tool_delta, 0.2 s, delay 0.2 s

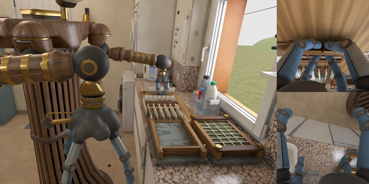R -104 373 413, 0 100 0, 45 0 89, 195, tips 0 -110 179, 109 0 179, 0 109 179, -109 0 179. L 256 630 1658, 2 95 -31, 65 22 73, 22, tips 0 21 179, 21 2 177, -1 -20 178, -21 -2 178. Base. Camera 697, 1 35 94, 100 -4 0

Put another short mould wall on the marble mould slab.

R500499500500500500500r500500500 L497508414504505520485t500495497i495496498m502506497r507503497 B500500500
